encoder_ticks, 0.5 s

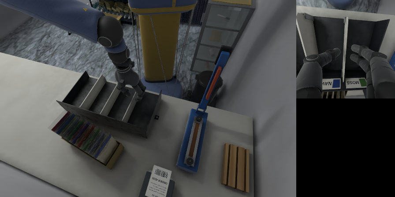R joints 96 43 -117 124 -64 -10 98, 601 -182 125, 4 7 -100, 35 93 8, 30, tips 0 -27 177, 15 26 178, -15 25 178. Torso joints 831. Base. Camera 1030 -84 756, -54 -3 -84, 2 100 -5
3143,2532,715,3456,1322,1931,3164,30,0,-27,177,15,26,178,-15,25,178,831,0,0,2048

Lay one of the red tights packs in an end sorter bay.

3221,2548,740,3432,1280,2032,3140,96,0,-64,177,15,63,178,-15,63,178,831,0,0,2048
